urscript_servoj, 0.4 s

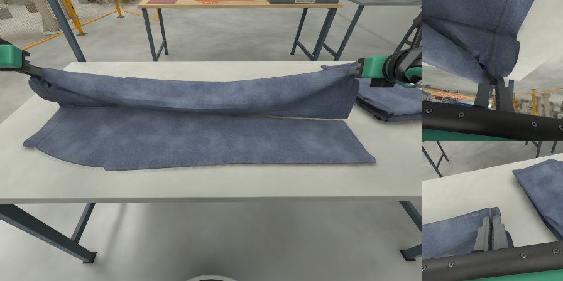R joints 131 74 -124 115 -124 46 56, 661 -417 983, 87 1 -50, 1 -100 -1, 4. L joints 127 75 -118 98 82 -56 26, 670 517 974, 70 0 -72, -1 100 0, 10. Torso joints 448. Base. Head 0 46. Camera 135 0 1240, 69 0 -72, 0 -100 0
servoj([2.2795, 1.2943, -2.1642, 2.0059, -2.1709, 0.8099, 0.9825]) # right
rq_move(245) # right
servoj([2.2238, 1.3061, -2.0524, 1.7061, 1.4392, -0.9841, 0.4550]) # left
rq_move(231) # left
set_torso([0.448])
set_base([0.000, 0.000, 0.0000])
set_head([-0.0001, 0.7996])

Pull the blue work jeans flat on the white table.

servoj([2.2818, 1.2967, -2.1621, 2.0017, -2.1671, 0.8169, 0.9791]) # right
rq_move(250) # right
servoj([2.2233, 1.3120, -2.0504, 1.7067, 1.4325, -0.9777, 0.4501]) # left
rq_move(243) # left
